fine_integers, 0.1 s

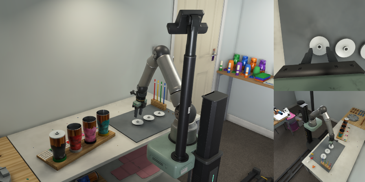R 550 -110 84, 14 3 -99, 17 -98 0, 43. Base. Camera -766 1060 986, 70 -61 -38, -65 -76 2
54996,-10999,8358,-31091,-2713,-2161,4344,0,0,0

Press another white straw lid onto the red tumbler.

54932,-10918,7958,-31102,-2710,-2186,4344,1,2,0
